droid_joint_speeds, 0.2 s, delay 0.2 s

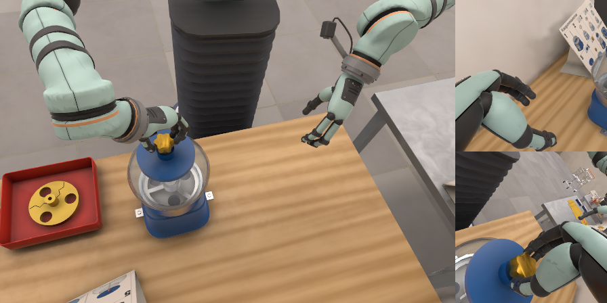R joints 76 42 -52 52 153 -121 -47, 549 -190 325, 0 0 -100, -44 90 0, 32, tips 12 15 105, 18 60 106, 3 60 106. L joints 74 55 -63 98 90 -59 72, 550 80 343, -10 -41 -91, -97 24 0, 52, tips 13 -7 105, 18 -72 105, 4 -71 105. Torso joints 317. Camera 862 -159 825, -48 14 -86, 15 99 8

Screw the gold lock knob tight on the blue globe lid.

[-0.39, 0.52, 0.16, 1.05, -0.81, 1.40, 0.80, 0.82, 0.001, 0.032, -0.008, 0.001, -0.013, -0.003, 0.000, -0.008, -0.002, 0.00, 0.01, 0.00, 0.02, -0.01, 0.00, 0.01, 0.35, 0.000, 0.000, 0.000, 0.000, 0.000, 0.000, 0.000, 0.000, 0.000, 0.000]
